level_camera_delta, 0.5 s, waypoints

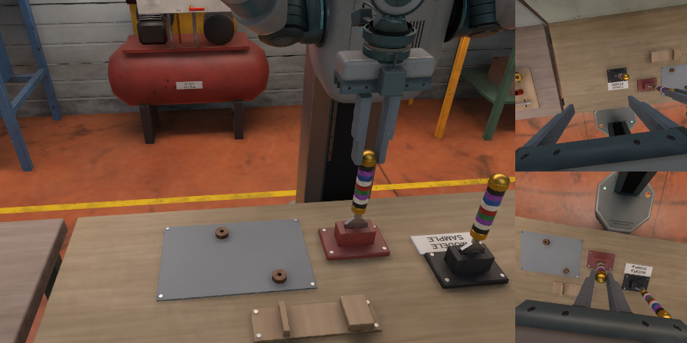R 179 375 587, 1 100 0, 99 -1 11, 26. L 459 230 578, 0 100 0, -99 0 -13, 128. Camera 1333, 0 57 82, 100 0 0

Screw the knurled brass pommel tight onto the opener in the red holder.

R500501500501641499495 L500500500500500500500
